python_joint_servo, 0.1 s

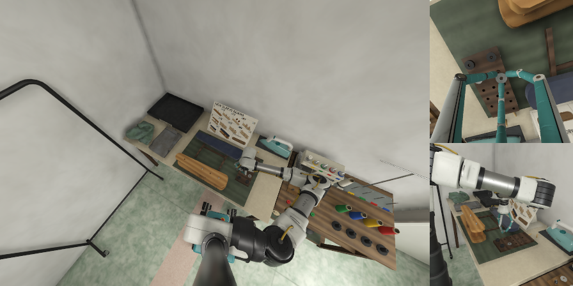R joints 73 41 -101 120 66 -78 58, 459 -107 895, 1 0 -100, 91 41 1, 22, tips 0 -17 199, 15 8 199, -15 9 200. Torso joints 483. Base. Camera 42 7 1992, 48 12 -87, 23 -97 0
arm.servo_j([1.266, 0.724, -1.760, 2.096, 1.158, -1.356, 1.015])
arm.gripper.move(0.022)
arm.move_thumb(0.000, -0.017, 0.199)
arm.move_index(0.015, 0.008, 0.199)
arm.move_middle(-0.015, 0.009, 0.200)
torso.move(0.483)
base.move(0.000, 0.000, 0.000)

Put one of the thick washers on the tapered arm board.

arm.servo_j([1.351, 0.626, -1.740, 2.140, 1.254, -1.429, 0.966])
arm.gripper.move(0.007)
arm.move_thumb(0.000, -0.010, 0.197)
arm.move_index(0.005, 0.003, 0.196)
arm.move_middle(-0.005, 0.002, 0.196)
